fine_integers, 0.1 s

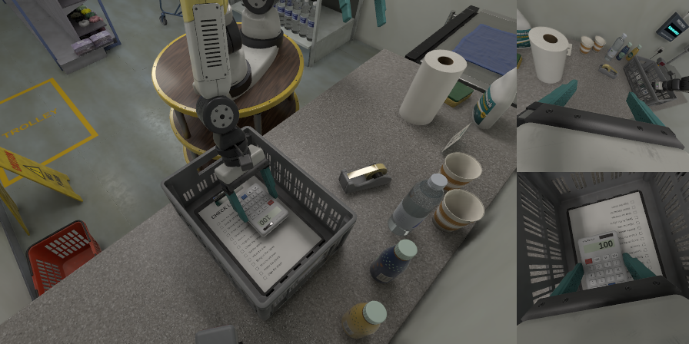R 390 -509 47, 39 -16 -91, -38 -93 0, 87. L 457 28 266, 45 -70 -56, -68 -67 30, 110. Camera 569 -800 677, -29 49 -82, 89 45 -4
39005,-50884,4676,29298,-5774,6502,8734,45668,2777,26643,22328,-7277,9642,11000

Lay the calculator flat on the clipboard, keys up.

38896,-50848,3697,29294,-5771,6519,7735,45648,2803,26648,22330,-7271,9643,11000
